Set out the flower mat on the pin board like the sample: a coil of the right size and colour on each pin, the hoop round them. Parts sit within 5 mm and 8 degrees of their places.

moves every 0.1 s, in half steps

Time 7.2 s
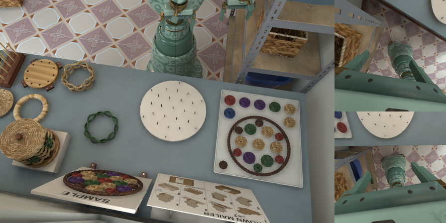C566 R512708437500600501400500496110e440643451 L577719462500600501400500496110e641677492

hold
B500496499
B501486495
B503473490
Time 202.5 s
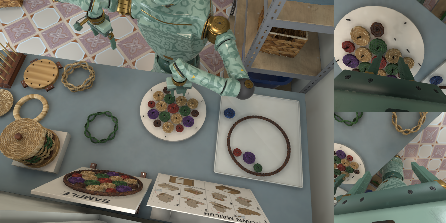C566 R430719432501600500424500565110e379689478 L514768388500600500599500513044e583731377

L561500440500462500500
L559500442500462498507
L557500443500464498500
L556498445500464500500
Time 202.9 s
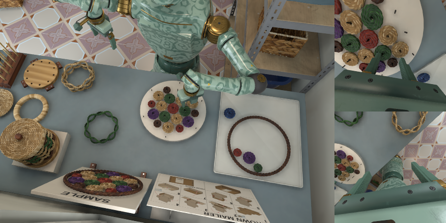C566 R430719432501600500424500565110e379689478 L527769376500600501592500540051e596730382

L558498446498464500500
L556500445498464500500
L554500447500464500500
L554498447500464500500
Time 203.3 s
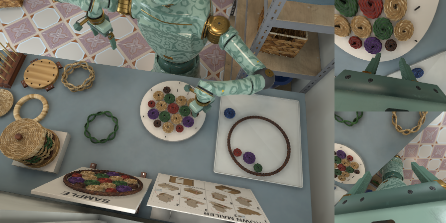C566 R430719432501600500424500565110e379689478 L539769364500600500578500563051e605729388

L556498445500464500500
L554498447498464500500
L554498447498464500500
L556498445500462500500
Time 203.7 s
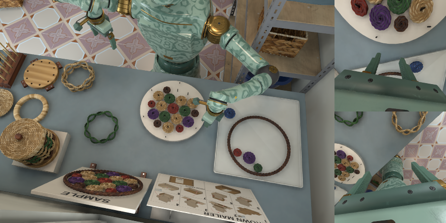C566 R430719432501600500424500565110e379689478 L550768352500600500559500581051e609728391

L556500445500462500500
L556500445498464498500
L556498445498464498500
L559498442500464500500
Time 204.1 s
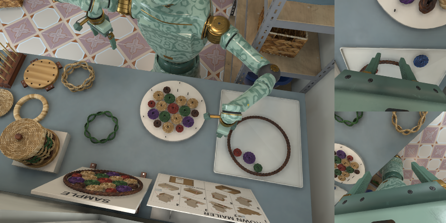C566 R430719432500600500424500565110e379689478 L562769341500600500534500594051e610728392

L561500440500464500500
L563504438498464500500
L563510438498464500500
L557522443498466500500
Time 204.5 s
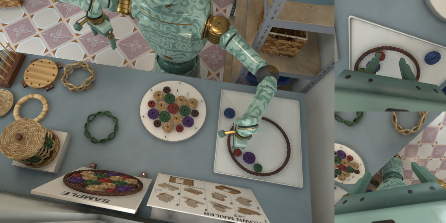C566 R430719432500600500424500565110e379689478 L576770327499600501508499600051e608728390

L545538454498472498500
L531544470498480498500
L514538486498488500500
L503526494498494500500
